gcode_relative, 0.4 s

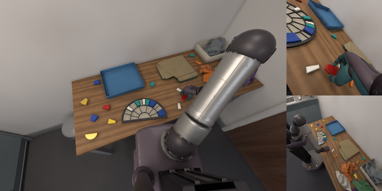R 394 -191 61, 0 1 -100, 78 63 1, 18, tips 15 24 124, 15 70 125, 6 43 64, -9 41 57, -21 41 52. Base. Camera 8 147 804, 49 -4 -87, -7 -100 0

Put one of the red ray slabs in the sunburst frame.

G91 G1 X-6.1 Y105.2 Z5.5 A1.0 B-0.2 C8.0 S2.7
M100 (middle) 0.0 0.9 -0.8
M100 (ring) -0.1 1.9 -0.9
M100 (little) -0.2 1.1 -0.8
